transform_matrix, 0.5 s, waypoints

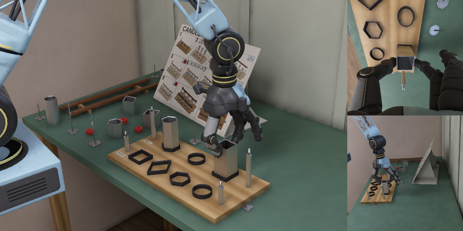R 605 -153 112, 4 1 -100, 99 13 4, 37, tips 0 -32 175, 30 95 176, 0 29 178, -30 95 176. Base. Camera -111 -983 719, 50 75 -43, 82 -57 -5
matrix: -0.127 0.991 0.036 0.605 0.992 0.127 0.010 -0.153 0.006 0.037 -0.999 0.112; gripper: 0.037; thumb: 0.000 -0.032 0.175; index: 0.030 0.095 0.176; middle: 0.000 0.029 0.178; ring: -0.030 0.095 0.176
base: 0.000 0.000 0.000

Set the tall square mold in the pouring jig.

matrix: -0.127 0.991 0.036 0.605 0.992 0.127 0.010 -0.153 0.006 0.037 -0.999 0.111; gripper: 0.048; thumb: 0.000 -0.038 0.176; index: 0.030 0.100 0.173; middle: 0.000 0.035 0.178; ring: -0.030 0.100 0.173
